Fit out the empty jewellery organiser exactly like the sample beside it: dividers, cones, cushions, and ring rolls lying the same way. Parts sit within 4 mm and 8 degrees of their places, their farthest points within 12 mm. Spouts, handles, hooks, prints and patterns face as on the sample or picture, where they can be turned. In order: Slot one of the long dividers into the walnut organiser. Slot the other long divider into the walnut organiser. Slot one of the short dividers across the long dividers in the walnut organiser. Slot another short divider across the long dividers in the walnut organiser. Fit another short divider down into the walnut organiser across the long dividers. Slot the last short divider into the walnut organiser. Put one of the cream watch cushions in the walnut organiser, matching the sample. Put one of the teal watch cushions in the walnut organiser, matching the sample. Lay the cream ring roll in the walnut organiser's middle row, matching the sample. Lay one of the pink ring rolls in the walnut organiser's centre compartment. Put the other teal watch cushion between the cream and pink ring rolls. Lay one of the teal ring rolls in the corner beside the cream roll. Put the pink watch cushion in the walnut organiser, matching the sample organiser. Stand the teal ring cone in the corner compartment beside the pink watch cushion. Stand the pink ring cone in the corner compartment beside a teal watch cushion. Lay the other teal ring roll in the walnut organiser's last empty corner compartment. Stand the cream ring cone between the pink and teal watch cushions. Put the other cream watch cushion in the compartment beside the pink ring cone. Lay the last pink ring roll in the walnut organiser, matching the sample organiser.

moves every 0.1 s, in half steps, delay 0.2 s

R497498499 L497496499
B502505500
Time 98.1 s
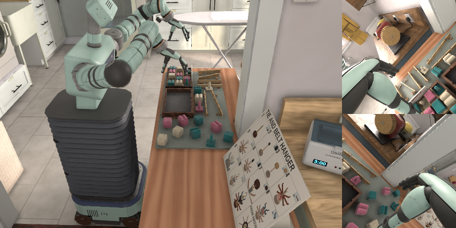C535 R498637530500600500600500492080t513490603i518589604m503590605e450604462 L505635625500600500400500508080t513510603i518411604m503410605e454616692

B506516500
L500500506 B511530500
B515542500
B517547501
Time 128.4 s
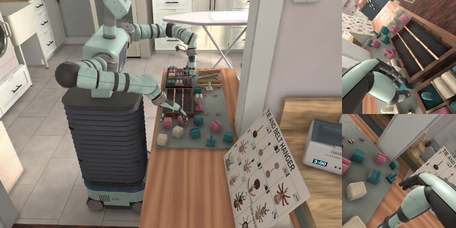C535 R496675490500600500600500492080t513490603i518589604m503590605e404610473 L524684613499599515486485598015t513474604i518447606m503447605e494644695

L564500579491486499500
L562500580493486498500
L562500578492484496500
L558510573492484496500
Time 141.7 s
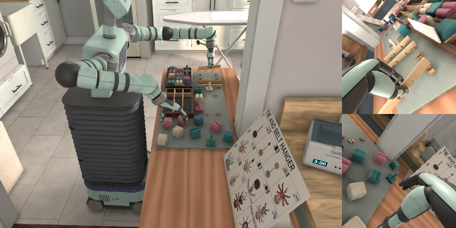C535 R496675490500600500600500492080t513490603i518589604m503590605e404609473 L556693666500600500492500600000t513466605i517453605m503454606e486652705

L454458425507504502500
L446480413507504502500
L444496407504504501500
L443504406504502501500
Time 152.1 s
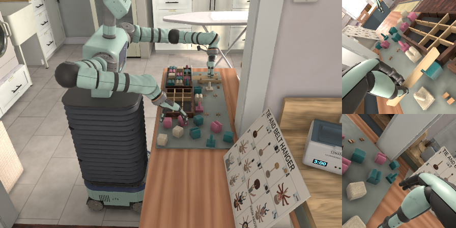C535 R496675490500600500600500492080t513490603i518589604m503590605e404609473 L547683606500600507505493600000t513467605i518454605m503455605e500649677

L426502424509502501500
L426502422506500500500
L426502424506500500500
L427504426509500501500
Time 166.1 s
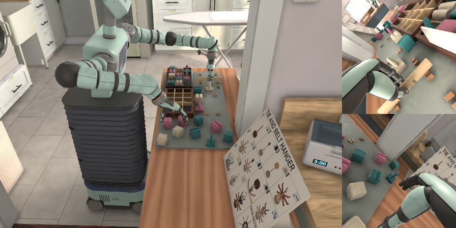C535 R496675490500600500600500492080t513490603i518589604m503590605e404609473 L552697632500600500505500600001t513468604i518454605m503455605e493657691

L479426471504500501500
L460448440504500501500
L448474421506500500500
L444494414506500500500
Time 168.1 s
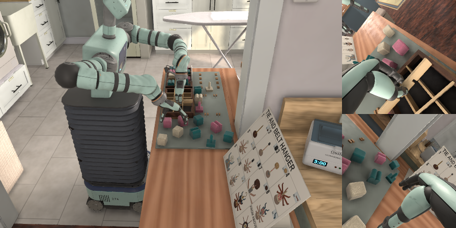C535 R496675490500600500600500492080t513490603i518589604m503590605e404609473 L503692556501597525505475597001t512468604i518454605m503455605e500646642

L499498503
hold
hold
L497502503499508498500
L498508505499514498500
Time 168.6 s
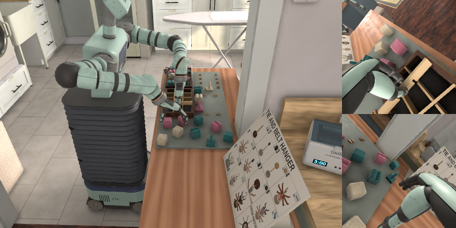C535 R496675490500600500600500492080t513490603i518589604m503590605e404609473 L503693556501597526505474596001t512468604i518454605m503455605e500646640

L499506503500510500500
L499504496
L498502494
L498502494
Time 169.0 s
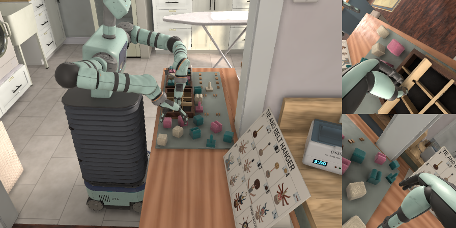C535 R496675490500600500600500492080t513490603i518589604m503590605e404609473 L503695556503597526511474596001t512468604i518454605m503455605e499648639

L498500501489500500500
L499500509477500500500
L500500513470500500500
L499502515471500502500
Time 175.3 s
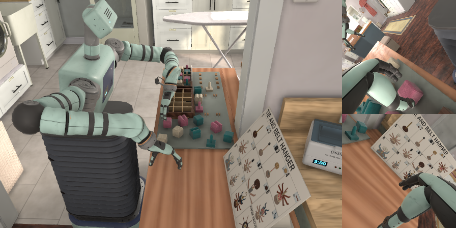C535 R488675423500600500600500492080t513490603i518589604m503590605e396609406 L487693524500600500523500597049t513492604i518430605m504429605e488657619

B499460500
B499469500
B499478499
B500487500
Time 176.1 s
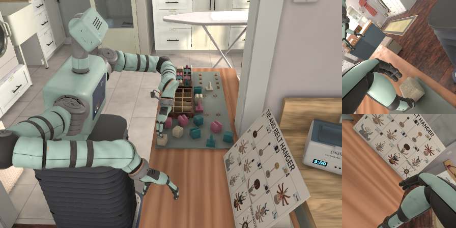C535 R485675394500600500600500492080t513490603i518589604m503590605e393610378 L483693496500600500524500597049t513492604i518430605m504429605e484657591

hold
hold
hold
hold
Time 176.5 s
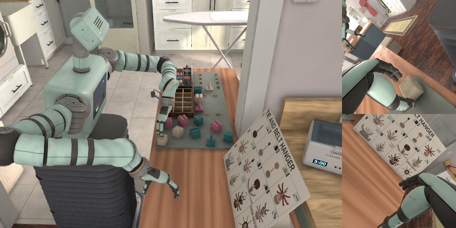C535 R485675395500600500600500492080t513490603i518589604m503590605e393609378 L484693497500600500524500597049t513492604i518430605m504429605e485657591

L499502496
L498510488
L498520488
L497526492500498500500t500497500i500503500m500503500
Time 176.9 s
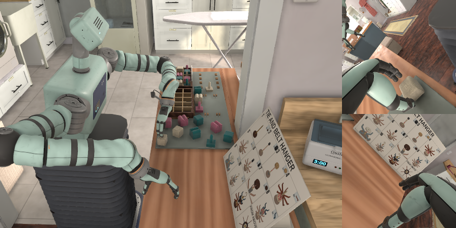C535 R485675395500600500600500492080t513490603i518589604m503590605e393609378 L484693496500600500524500597049t513492604i518430605m504429605e485657590

L497522497t500494500i500509500m500508500
L498514501i500510500m500511500
L499506503t500495500i500505500m500505500
Lt500496500i500504500m500504500
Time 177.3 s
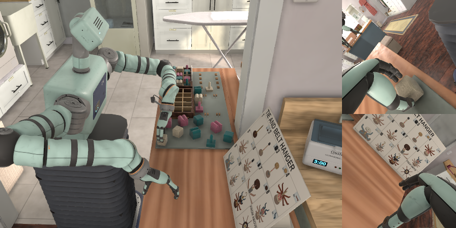C535 R485675395500600500600500492080t513490603i518589604m503590605e393610378 L483699494500600500523500597044t513489605i518433605m504432605e484661588

Lt500496500
L498496501t500496500
L499486503t500499500i500501500m500501500
L498472505t500494499i500504499m500503499
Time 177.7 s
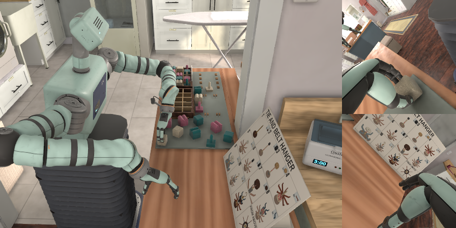C535 R485675395500600500600500492080t513490603i518589604m503590605e393609378 L483700494500600500523500597034t513486605i518438605m504438605e484662588

L500452517501498502500
L501440534
L506454564503496503500i500503500
L509474590505494502500
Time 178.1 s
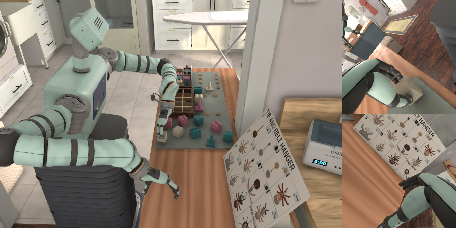C535 R485675395500600500600500492080t513490603i518589604m503590605e393610378 L484694495500600500522500598030t513483604i518441605m504440605e485657590

L509488603505496502500
L508494605504496505500t501495500i500503500m500502500
L510496605504494505500
L509498603506494504500i500503499m500503500
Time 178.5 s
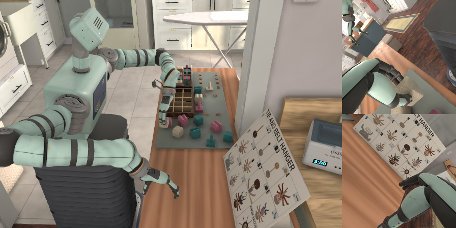C535 R485675395500600500600500492080t513490603i518589604m503590605e393609378 L485687510498600502519498598029t512482604i518441605m504440605e479650605

L509498603506496504500t500495499i500504499
L510496605506496504500t500496499
L510496605505494502500i500502500
L510498605505494502500t500498500
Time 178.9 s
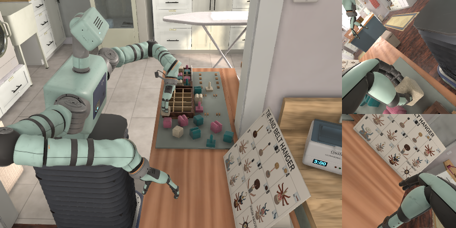C535 R485675395500600500600500492080t513490603i518589604m503590605e393610378 L488687536495600505515496599027t513482605i518442605m504442605e466644622

L510498605506496504500
L510498598506496504500t500498500
L509500584505494502500
L505506568505494502500i500501500
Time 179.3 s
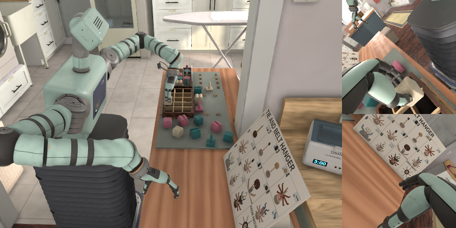C535 R485675395500600500600500492080t513490603i518589604m503590605e393610378 L490686559492599508511493599028t513483605i518442605m504442605e451636632

L503510544506494504500
L500512519506496504500
L500508506
hold
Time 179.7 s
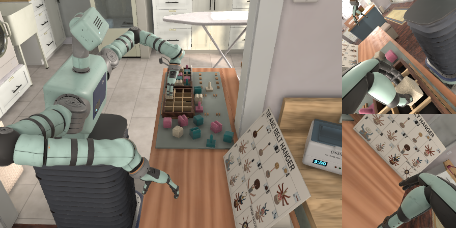C535 R485675395500600500600500492080t513490603i518589604m503590605e393610378 L492688573489599511507490599029t513483605i518442606m504442605e444631635

L498498501502500499500t500497500
hold
hold
hold
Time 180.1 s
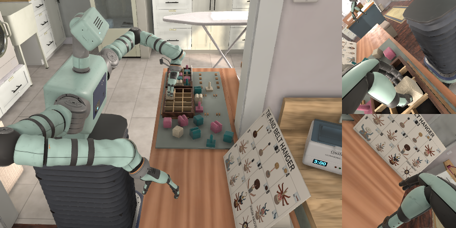C535 R485675395500600500600500492080t513490603i518589604m503590605e393610378 L492689574488599513506488599029t513483605i518442606m504442605e444632635

Li500502500
L497498499
L499498496
hold
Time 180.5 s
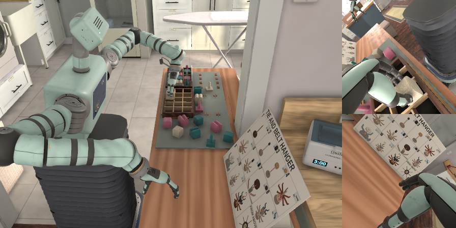C535 R485675395500600500600500492080t513490603i518589604m503590605e393610378 L492689574488598513506488599029t513483605i518442606m504442605e444632635

hold
L498498501
hold
L496496499498498501500
L495494498
L495496498
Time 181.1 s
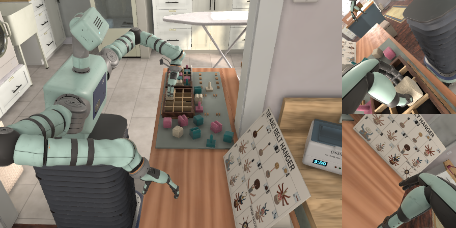C535 R485675395500600500600500492080t513490603i518589604m503590605e393610378 L492689574488598513506488599029t513483605i518442606m504442605e445632635

L499502496
L501506496
L503510497
L500512500497500497500
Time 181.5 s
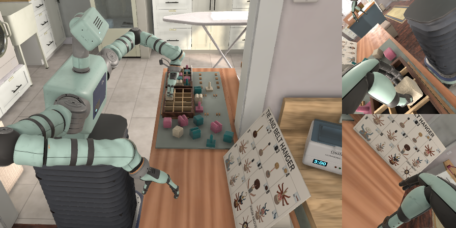C535 R485675395500600500600500492080t513490603i518589604m503590605e393610378 L492690573488599512505489599029t513483605i518442606m504442605e445632635

L496512501492500494500
L493514505490500491500
L492518507487500488500
L492516507487500488500
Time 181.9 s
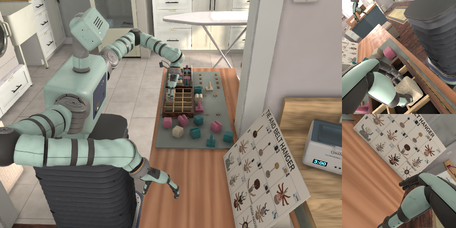C535 R485675395500600500600500492080t513490603i518589604m503590605e393610378 L492693573490599508505492600029t513483605i518442606m504442605e444634635

L494512506490500489500
L495506504493500492500t500497499i500501499m500501500
L496502501t500501499i500496499m500496500
Lt500506500i500491500m500491500
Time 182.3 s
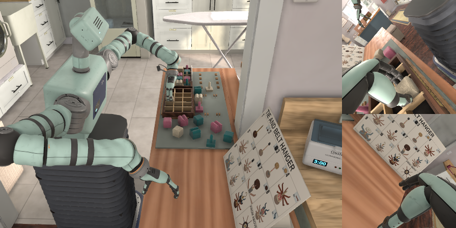C535 R485675395500600500600500492080t513490603i518589604m503590605e393610378 L492697574498600500505500600029t513483605i518442606m504442605e439633637

L498500501t500507500i499490500m500489500
Lt500507500i499492500m500491500
Lt500504500m500496500
Lt500501500i500499500
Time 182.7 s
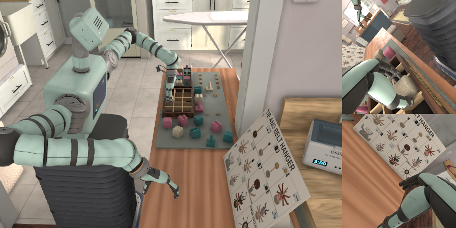C535 R485675395500600500600500492080t513490603i518589604m503590605e393610378 L492697574500600499505501600043t512489605i518433606m504433605e438633637

L497490499
L497478499
L501460497500498500500t500501500i500499500m500499500
L507438491500492500500
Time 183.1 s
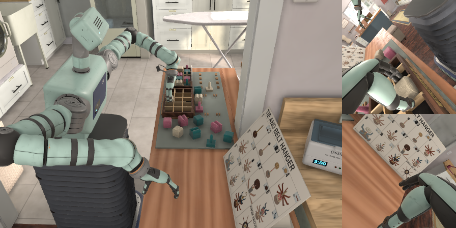C535 R485675395500600500600500492080t513490603i518589604m503590605e393610378 L491696574500600499505501600048t512491605i517431605m504430605e438632637

L523440470500486500500
L543466442500482500500
L560490424500478500500
L567504419500478500500
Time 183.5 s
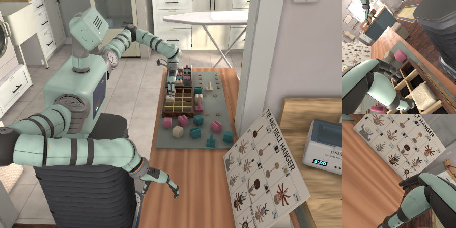C535 R485675395500600500600500492080t513490603i518589604m503590605e393610378 L495685569500600499497501600049t512492605i517430605m504430605e439629637

L566510417500478500500
L564512418499476498500
L562512418499476498500
L562512418499476498500
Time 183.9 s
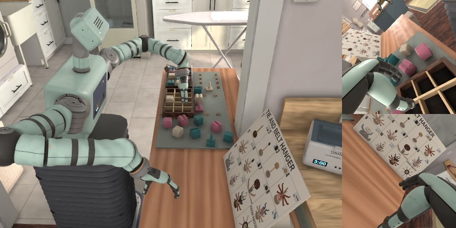C535 R485675395500600500600500492080t513490603i518589604m503590605e393610378 L510687551498600500480500598049t512492605i517430605m504430605e457641629

L556512425501476497500
L548514438501478497500
L533516456499478498500
L515518478499476498500
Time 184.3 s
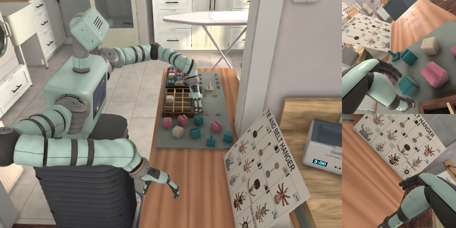C535 R485675395500600500600500492080t513490603i518589604m503590605e393609378 L523690534499600500463499593049t512492605i517430605m504429605e472647616

L504514494499482498500
L500506500499492498500
hold
hold
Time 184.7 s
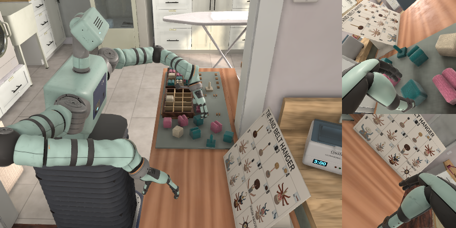C535 R485675395500600500600500492080t513490603i518589604m503590605e393609378 L527693529499600500451500587049t512492605i517430605m504429605e476650610

hold
hold
L497496503
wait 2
L499498503
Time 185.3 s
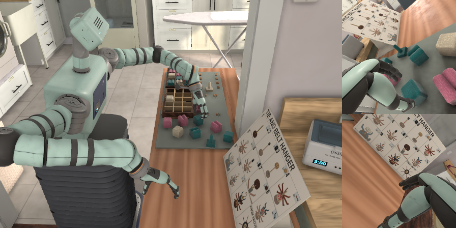C535 R485675395500600500600500492080t513490603i518589604m503590605e393609378 L527694529500600500450500587049t512492605i517430605m504429605e476650610

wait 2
L496510501
L496522501t500498500i500503500m500503500
L499524503t500492500i500508500m500509500
L499520503499500498500t500499500i500502500m500503500
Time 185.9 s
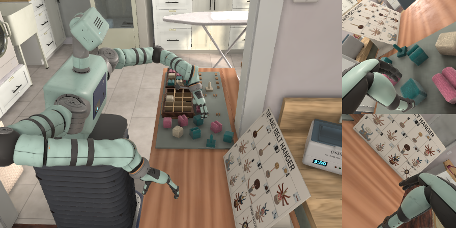C535 R485675395500600500600500492080t513490603i518589604m503590605e393609378 L527695529500600500450500587049t512492605i517430605m504429605e475650611

L498512501t501494499i500503499m500502499
Lt500499500i500502500m500502500
Lt500496500i500505500m500505500
L498494501t500496500
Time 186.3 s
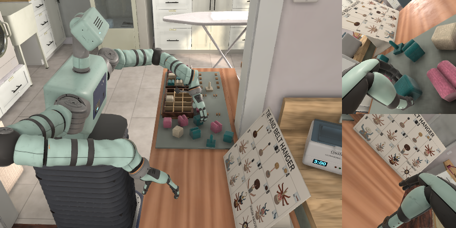C535 R485675395500600500600500492080t513490603i518589604m503590605e393609378 L527700529500600500450500587041t512488605i517434605m504434605e475653610

L498484501t500495500i500504500m500504500
L497472503500502500500t500498500i500501500m500501500
L495454515503508501500t500494499i500504499m500502499
L492440532503514503500m500503499
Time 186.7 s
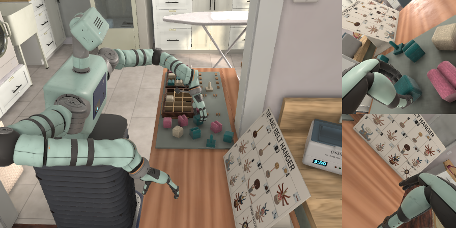C535 R485675395500600500600500492080t513490603i518589604m503590605e393609378 L527699529500600500450500587033t513485605i517438605m504438605e475653610

L487452560502518506500t500494499
L481470585502520506500i500503500
L477484597504522505500
L477492602505522507500
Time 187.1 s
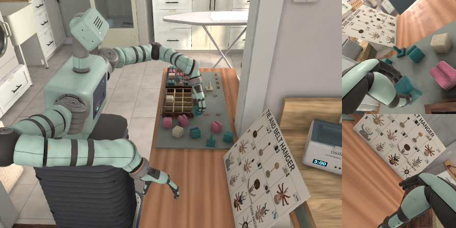C535 R485675395500600500600500492080t513490603i518589604m503590605e393609378 L526689537498600502458498591029t513482604i517440605m504440605e472646615

L479496601505522507500t501495500i500503500
L480496600505522507500m500502500
L478496599505522507500i500503499
L478496595505522507500t500495499i500504499m500503500
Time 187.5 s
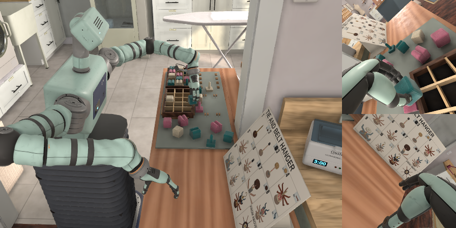C535 R485675395500600500600500492080t513490603i518589604m503590605e393609378 L521687558495600505474494596028t513482604i517441605m504440605e463642625

L483500583505522507500t500496499
L485506565505522507500t500497499i500502500
L491510539505522507500t500498500
L496512518505520507500i500501500
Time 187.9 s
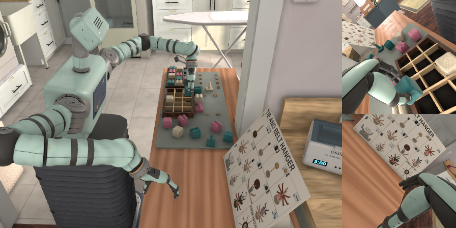C535 R485675395500600500600500492080t513490603i518589604m503590605e393609378 L517686579491599508491491599026t513481605i518442605m504441605e456639629

L498508505t500498500
L498502501503504501500
hold
hold
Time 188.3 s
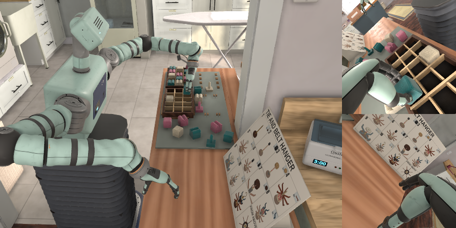C535 R485675395500600500600500492080t513490603i518589604m503590605e393610378 L516689584489599512505489599028t513482605i518441605m504442605e458640628

L499502498500498500500
L501506496
L502508495
L502510495499500498500
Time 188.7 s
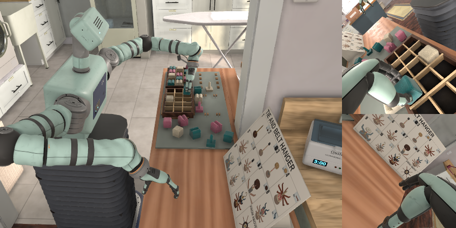C535 R485675395500600500600500492080t513490603i518589604m503590605e393609378 L516689584488599513505488599028t513482605i518441605m504442605e458641628

L497512499496500495500
L495512504490500491500
L492514507487500488500
L490518508487500488500e478504514
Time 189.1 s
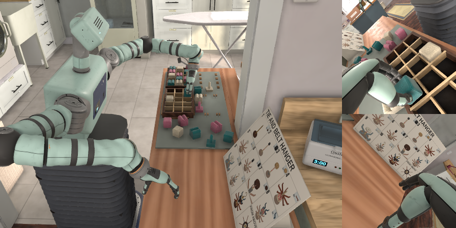C535 R485675395500600500600500492080t513490603i518589604m503590605e393610378 L517692583490599511505489599028t513482605i518441605m504442605e458642628

L492516507490500489500
L495510504491500493500t500498500i500501500m500501500
L496504501494500496500t500500499i500498500m500498500
Lt500505500i500493500m500493500
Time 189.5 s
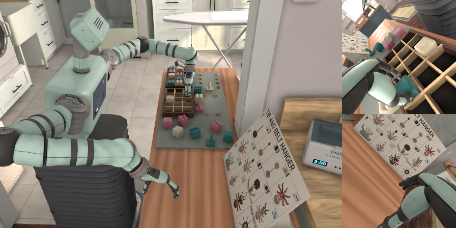C535 R485675395500600500600500492080t513490603i518589604m503590605e393610378 L516696584498600503504497600028t513482605i518441605m504442605e453643631

Lt500507500i500490500m500490500
Lt500507500i500491500m500491500
Li500495500m499493500
L498498501m500497500
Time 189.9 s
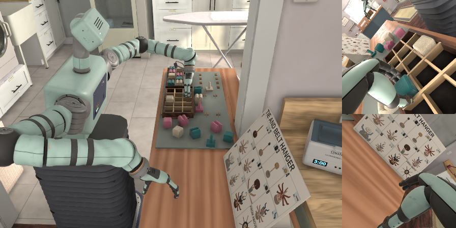C535 R485675395500600500600500492080t513490603i518589604m503590605e393610378 L516697585500600500504500600038t513486605i518435605m504436605e452644632

L498496501
L498488501m500501500
L500476500t500501500i500499500m500499500
L506458498m500499500
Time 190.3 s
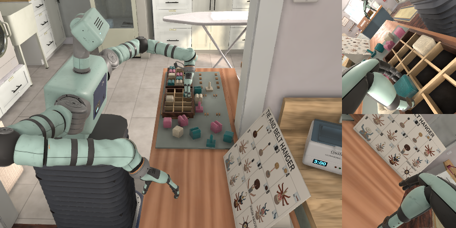C535 R485675395500600500600500492080t513490603i518589604m503590605e393610378 L516697585500600500504500600048t513491605i518431605m504430605e452644632

L515448495500502500500m500499500
L541466485
L562494478500504500500
L561514480
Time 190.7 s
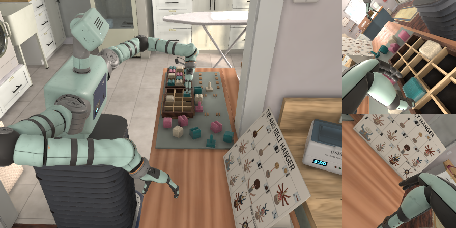C535 R485675395500600500600500492080t513490603i518589604m503590605e393610378 L518690584500600500505500600049t512491605i518430605m504429605e453641631

L545522484500504500500
L524518491502504499500
L508514497502504499500
L500506500
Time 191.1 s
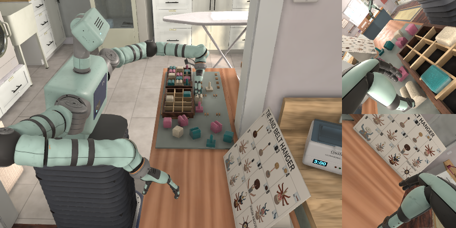C535 R485675395499600500600501492080t513490603i518589604m503590605e393610378 L530692580499600499508501600049t512491605i518430605m504429605e465647622

hold
hold
hold
hold
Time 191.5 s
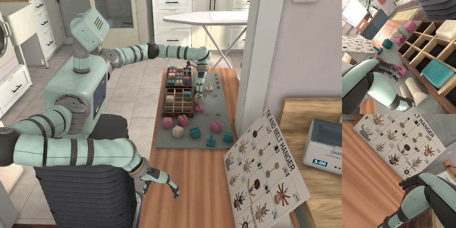C535 R485675395500600500600500492080t513490603i518589604m503590605e393610378 L532694580499600500510500600049t512491605i518430605m504429605e467648620

L497510499499500498500
L497522499t500498500i500502500m500503500
L499524498t500492500i500508500m500509500
L499522498t500499500i500501500m500501500
L497510499t500494499i500503499m500501499
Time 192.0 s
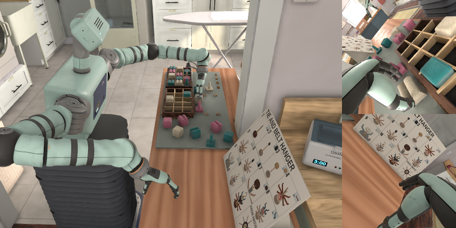C535 R485675395500600500600500492080t513490603i518589604m503590605e393610378 L532696579500600500510500599049t512491605i518430605m504429605e467650620

Lt500497500i500504500m500504500
Lt500496500m500505500
L498498501t500496500i500505500m500505500
L498498501t500495500i500504500m500504500
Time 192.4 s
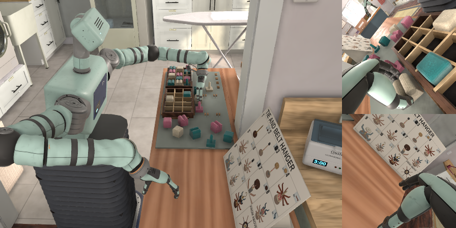C535 R485675395500600500600500492080t513490603i518589604m503590605e393610378 L532700579500600500510500600039t513486604i518435605m504434605e467651620

L498496501t500498500i500502500m500501500
L498484501t501494499i500504499m500502499
L498470501t501494499i500505499m500503499
L496448499
